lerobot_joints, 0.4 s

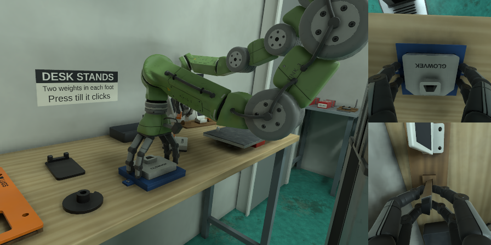R joints 19 34 20 38 143 112 -32, 609 -380 64, 0 0 -100, -92 40 0, 8, tips 18 -14 146, 18 10 146, -18 6 146, -18 -5 146. L joints -6 -15 29 93 129 136 31, 411 162 33, -1 0 -100, 25 97 0, 119, tips 19 68 147, 18 -67 147, -18 -67 147, -18 67 146. Torso joints 826. Base. Camera 53 697 318, 44 -86 -24, -88 -47 7
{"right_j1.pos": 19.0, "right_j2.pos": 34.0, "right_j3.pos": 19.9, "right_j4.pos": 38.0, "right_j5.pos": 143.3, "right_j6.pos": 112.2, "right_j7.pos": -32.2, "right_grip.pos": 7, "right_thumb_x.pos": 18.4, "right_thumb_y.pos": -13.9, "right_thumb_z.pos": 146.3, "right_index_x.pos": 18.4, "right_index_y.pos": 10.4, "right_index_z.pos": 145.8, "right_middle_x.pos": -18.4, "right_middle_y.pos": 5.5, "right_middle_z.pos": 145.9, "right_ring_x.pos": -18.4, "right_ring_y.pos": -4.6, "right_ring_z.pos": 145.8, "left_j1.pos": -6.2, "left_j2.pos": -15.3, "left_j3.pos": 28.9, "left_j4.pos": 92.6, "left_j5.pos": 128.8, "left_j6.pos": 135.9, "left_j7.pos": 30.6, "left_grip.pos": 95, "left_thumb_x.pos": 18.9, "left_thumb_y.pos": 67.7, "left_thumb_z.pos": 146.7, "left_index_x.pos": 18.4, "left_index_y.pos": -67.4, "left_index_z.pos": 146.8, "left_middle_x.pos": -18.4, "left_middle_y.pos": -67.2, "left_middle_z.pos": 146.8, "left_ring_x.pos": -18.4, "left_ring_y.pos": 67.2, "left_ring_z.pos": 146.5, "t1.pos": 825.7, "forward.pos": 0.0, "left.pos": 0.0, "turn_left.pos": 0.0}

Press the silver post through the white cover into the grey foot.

{"right_j1.pos": 18.9, "right_j2.pos": 32.1, "right_j3.pos": 24.8, "right_j4.pos": 39.5, "right_j5.pos": 139.8, "right_j6.pos": 118.6, "right_j7.pos": -35.5, "right_grip.pos": 0, "right_thumb_x.pos": 18.4, "right_thumb_y.pos": 17.2, "right_thumb_z.pos": 127.6, "right_index_x.pos": 18.4, "right_index_y.pos": -31.6, "right_index_z.pos": 114.1, "right_middle_x.pos": -18.4, "right_middle_y.pos": -33.5, "right_middle_z.pos": 113.9, "right_ring_x.pos": -18.4, "right_ring_y.pos": 35.8, "right_ring_z.pos": 113.3, "left_j1.pos": -5.7, "left_j2.pos": -17.5, "left_j3.pos": 34.0, "left_j4.pos": 93.3, "left_j5.pos": 123.9, "left_j6.pos": 142.6, "left_j7.pos": 25.1, "left_grip.pos": 94, "left_thumb_x.pos": 18.9, "left_thumb_y.pos": 67.6, "left_thumb_z.pos": 146.7, "left_index_x.pos": 18.4, "left_index_y.pos": -67.4, "left_index_z.pos": 146.9, "left_middle_x.pos": -18.4, "left_middle_y.pos": -67.1, "left_middle_z.pos": 146.7, "left_ring_x.pos": -18.4, "left_ring_y.pos": 67.5, "left_ring_z.pos": 146.5, "t1.pos": 825.8, "forward.pos": 0.1, "left.pos": -0.1, "turn_left.pos": 0.0}
